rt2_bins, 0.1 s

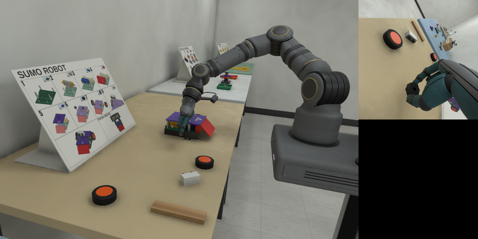R 478 70 60, 22 8 -97, -2 100 8, 10, tips 11 23 104, 17 55 105, 5 37 56. Base. Camera 263 868 378, 26 -91 -32, -96 -29 5

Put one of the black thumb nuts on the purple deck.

0 129 119 138 121 130 149 255 128 128 128 128 128 128 128 128 128 128 128 128
